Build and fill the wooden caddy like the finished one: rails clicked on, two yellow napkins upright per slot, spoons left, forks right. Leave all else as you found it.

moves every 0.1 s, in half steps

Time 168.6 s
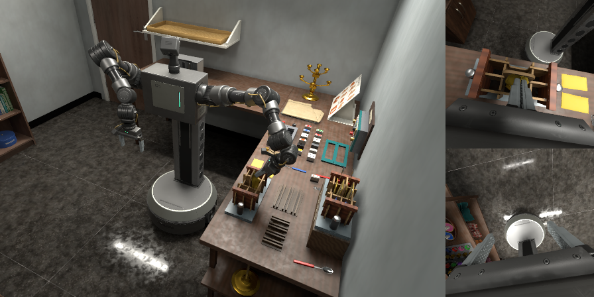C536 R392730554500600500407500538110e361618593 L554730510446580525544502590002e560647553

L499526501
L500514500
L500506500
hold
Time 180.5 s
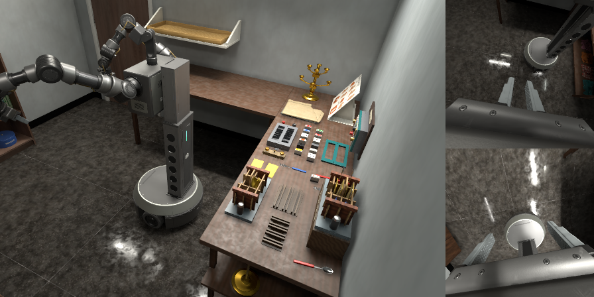C536 R308730722500600500538500592110e347618753 L261696556525580555590503456024e305630566

B545500500
B532500500
B517500500
B504500502
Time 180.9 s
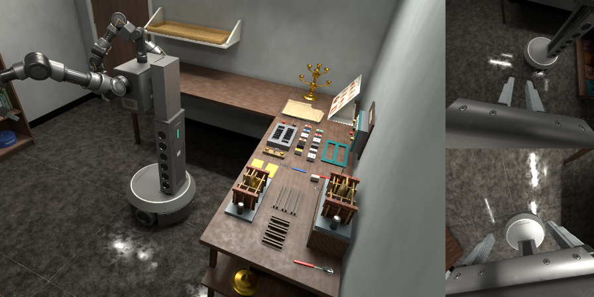C536 R294731728501600500538500592110e334618758 L247697562525580555590502456024e292630572

B499500507
B499500514
B500500521
L496502498 B500500528
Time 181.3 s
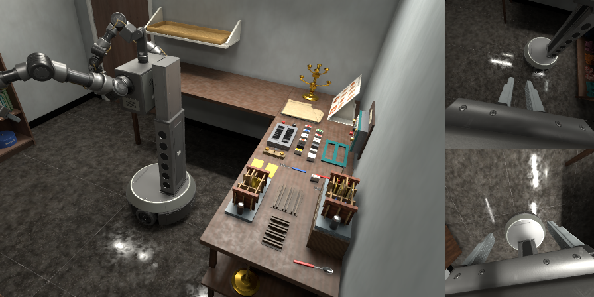C536 R295730725500600500536500593110e331618756 L252696558523580555591503458024e296630568

B500500535
B500500541
R503498497 B500500547
L503500500 B500500553
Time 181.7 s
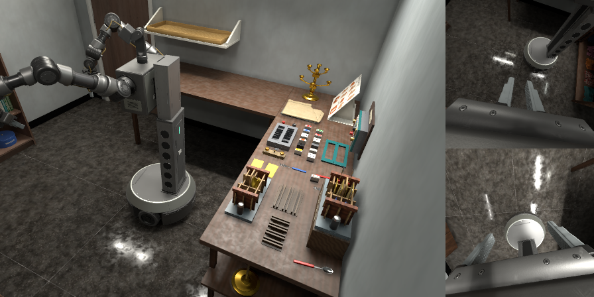C536 R289730712500600500524500597110e323618748 L267696541516580558595503469024e309630557

B500500558
B500500563
B500500568
L503498500 B500500573
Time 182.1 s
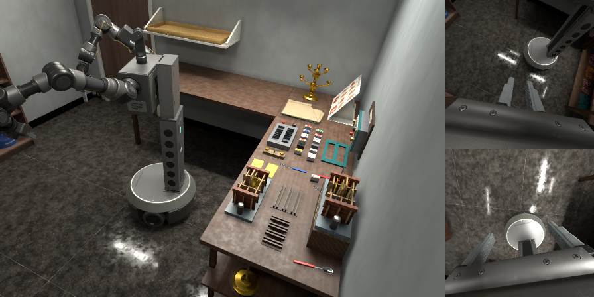C536 R284730692500600500507500600110e311618734 L293696520506580560599503486024e331630543

R501498499 B500500577
B500500580
L501500499 B500500583
L503500500500498500500 B500500586
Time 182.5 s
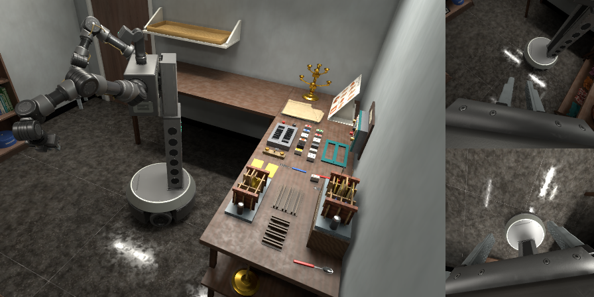C536 R284730666500600500485500599110e300618713 L330696500493580560600503509024e362630532

B500500589
B500500589
B500500591
B500500592
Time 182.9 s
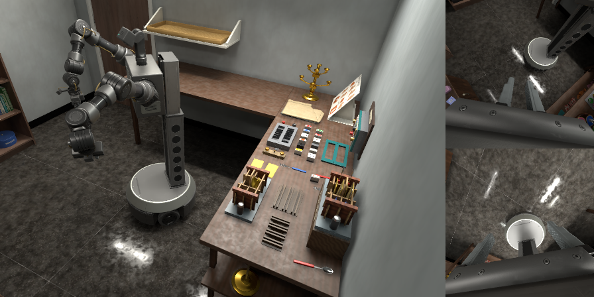C536 R290730638500600500460500592110e294618687 L377696489477580556594503534024e400630528

R500500500 B500500591
B500500589
B500500589
B500500587
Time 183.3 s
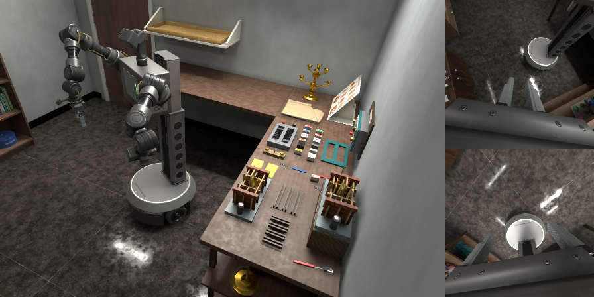C536 R303730612500600500438500579110e295618660 L425696490464580548582503557024e437630533

B500500586
B500500582
B500500579
L499498501 B500500576
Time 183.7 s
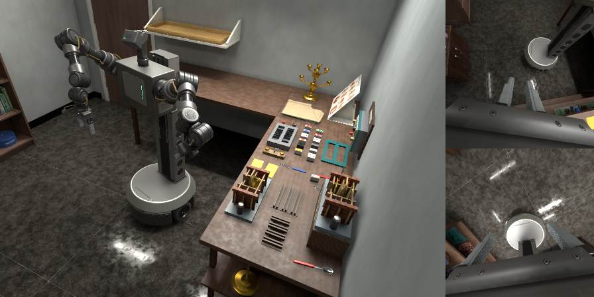C536 R321730591500600500421500562110e301618637 L468696501454580538566503575024e470630546

B500500571
R499500501 B500500566
L497498500 B500500562
B500500556
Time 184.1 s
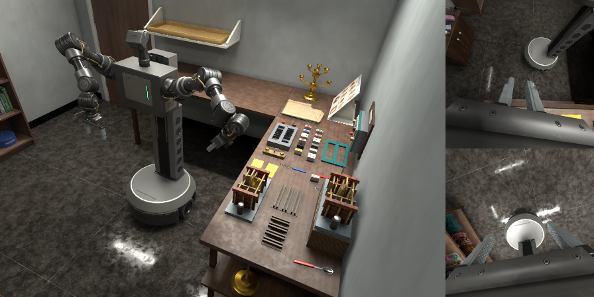C536 R338730578500600500411500546110e310618619 L500696518447580529551503586024e493630563

R499500501 B500500551
B500500544
L497500500 B500500539
B500500532
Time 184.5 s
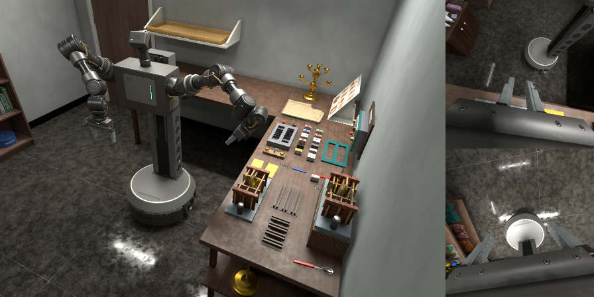C536 R352730571500600500406500534110e318618608 L519696533444580521539503592024e507630576

R496500501 B500500525
L497498500500502500500 B500500518
B500500512
L496498498
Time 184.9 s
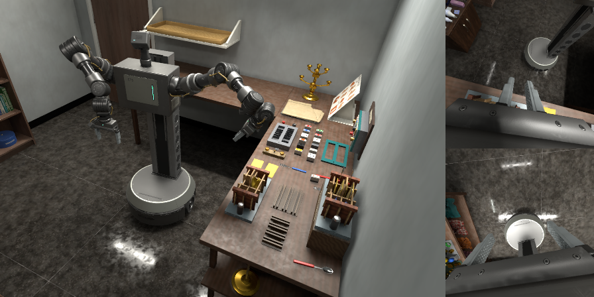C536 R357730569500600500404500528110e322618603 L527696540443580518534503594024e513630583

hold
hold
hold
hold
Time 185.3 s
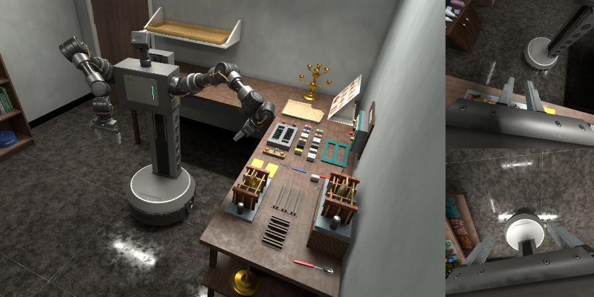C536 R358730569500600500404500528110e322618603 L527696540443580518534503594024e513630583

hold
R500504500 L500504500
R500516500e500518500 L500516500e500518500
R500534500e500536500 L500534500e500536500
R500550500e500548500 L500550500e501548501
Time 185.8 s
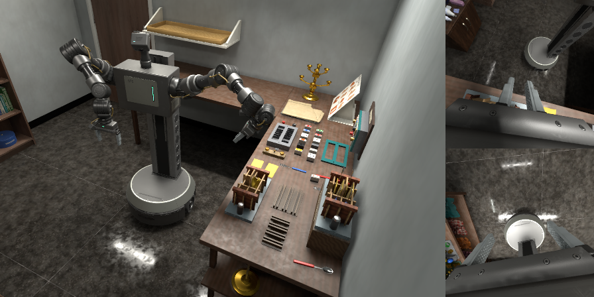C536 R358734569500600500404500528110e322622603 L527700540443580518534503594024e513633583

R500556500e502552496 L500556500e503548500
R499554501e502550496 L499552501e503548500
R499546501e499546499 L499546501e500544500
R500538500e500540503 L499536501e497540500
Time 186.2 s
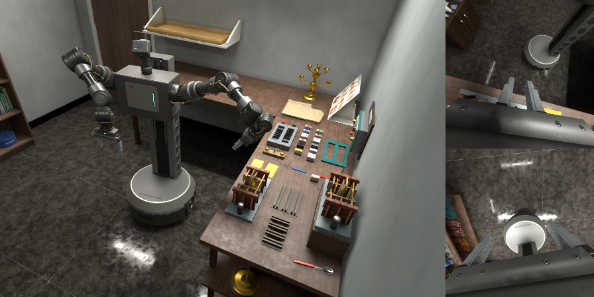C536 R357744569500600500404500528110e322632602 L527711540443580518534503594024e513643583

R500526500e498532507 L500524500e494534500
hold
hold
L499498501
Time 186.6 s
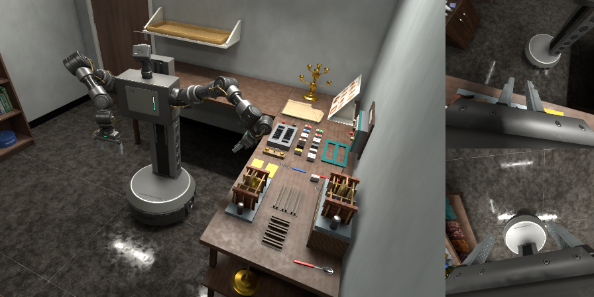C536 R358747568500600500404500528110e322636603 L527713540443580518534503594024e512647583

hold
hold
L514516514492514491510
L530532532483528483500
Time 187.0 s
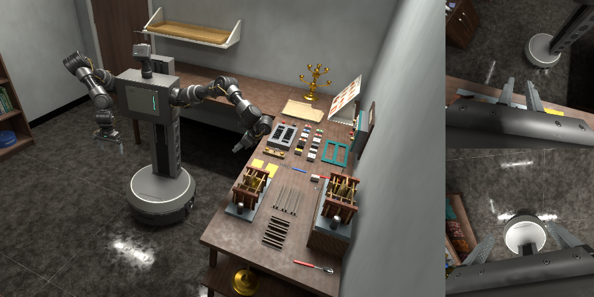C536 R358748568500600500404500528110e322636603 L528715541445581519537504593028e513647583

L544546549475542474500
L554556556471550470500
L558560558471554467500
L558560555470554465500
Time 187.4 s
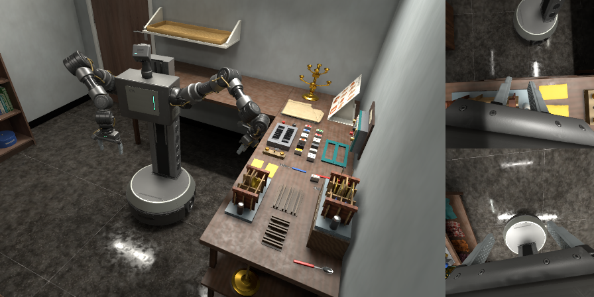C536 R358748569500600500404500528110e322636603 L538726552468593517566509574034e517640595

L558558555468554467500
L558556555467554468500
L557556554462554472500
L555556552458554479500
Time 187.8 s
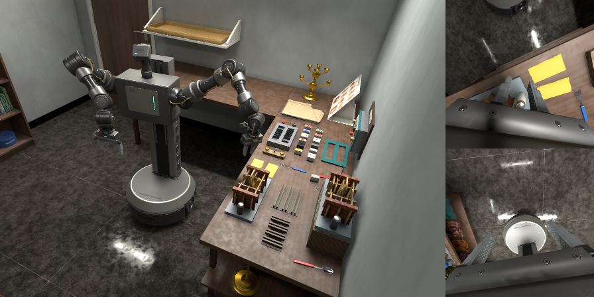C536 R357748568500600500404500528110e322636603 L550738563493600501591506542034e523635612

L551554551456552489500
L548554551455554493500
L546554548455554496500
L544554549456554498500
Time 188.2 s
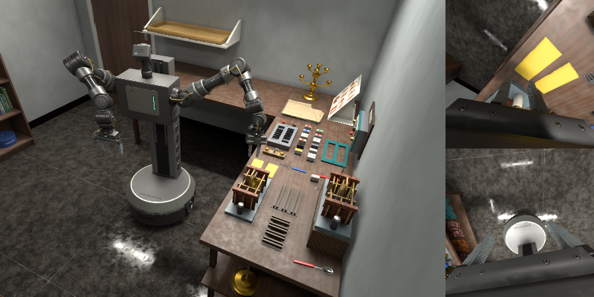C536 R358748569500600500404500528110e322636603 L558747572494597476599508508034e533642634

L543550551456552498500
L540548550458550499500
L530538540466540499500
L522526529476528498500
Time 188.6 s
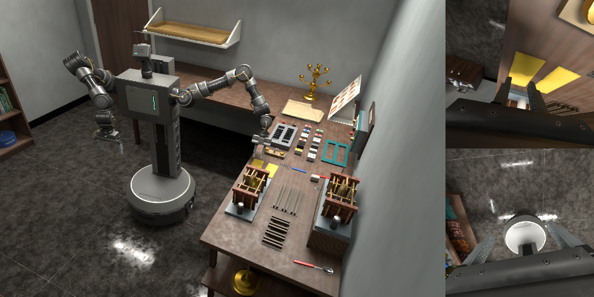C536 R358748569500600500404500528110e322636603 L567758582480584450594503467034e541655649

L511512514487514498500
L503504506
hold
hold
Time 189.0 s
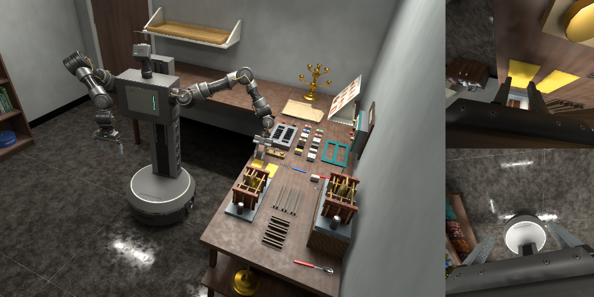C536 R357748568500600500404500528110e322636603 L569760584478582447592500461034e542659651

hold
hold
hold
L501498501
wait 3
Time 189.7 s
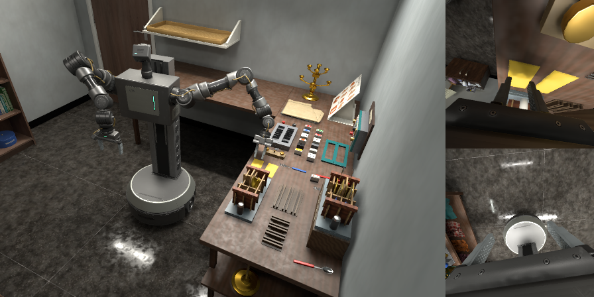C536 R358748569500600500404500528110e322636603 L569760584478582447592500461034e542659651

L503512503
L506524506
L506530506
L506526506
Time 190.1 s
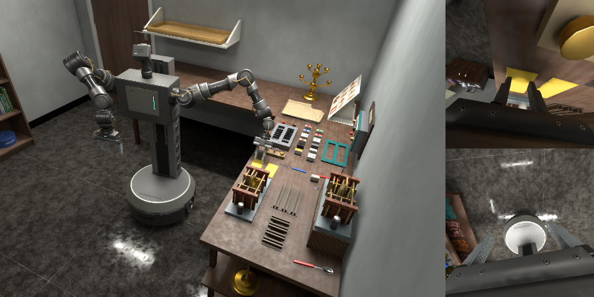C536 R358748568500600500404500528110e322636603 L570764585478582447592500462034e543662650

L503516503
hold
hold
hold
L500502500
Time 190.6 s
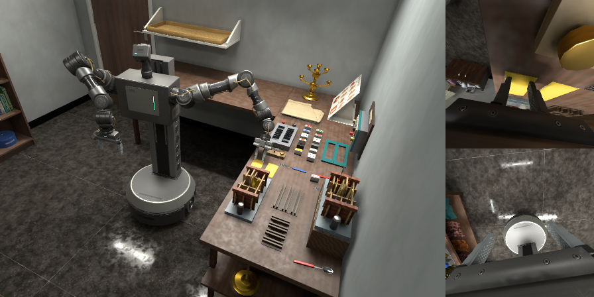C536 R357748569500600500404500528110e322636603 L570766585478582447592500461034e544663650

L500504500
L499506501
L500508500500500500490
L500508500503500500490
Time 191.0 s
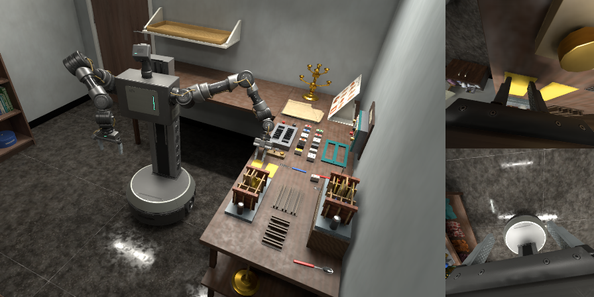C536 R357748569500600500404500528110e322636603 L570766585478582446592500461034e544664650

L500508500503500500490
hold
hold
hold
L499508499500500500494
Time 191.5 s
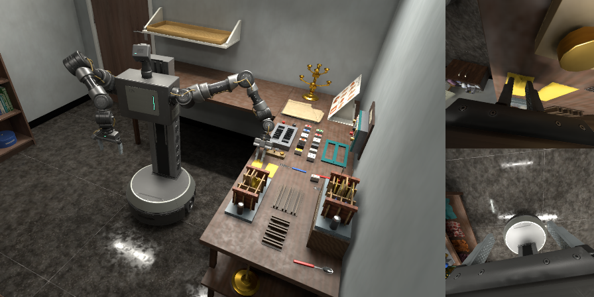C536 R357748569500600500404500528110e322636603 L570766586478582447592500461025e544663649

hold
hold
L500506500
L500506500501500501492
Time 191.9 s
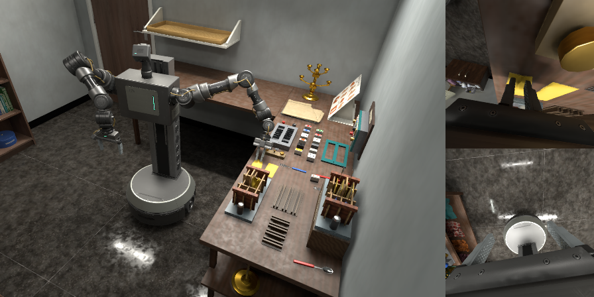C536 R357748569500600500404500528110e322636603 L570766586478582447592500461013e544663650

L500508500
hold
hold
L500508500501500499494
L500508500501500499494
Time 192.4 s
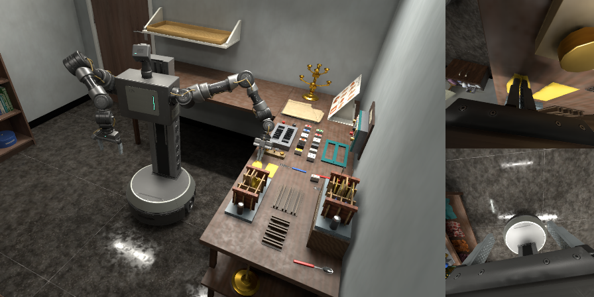C536 R357748569500600500404500528110e322636603 L570766586478582447592500461003e544664650

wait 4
L500506500
hold
hold
L500508500
hold
L500506500
hold
hold
L500508500
hold
L500506500
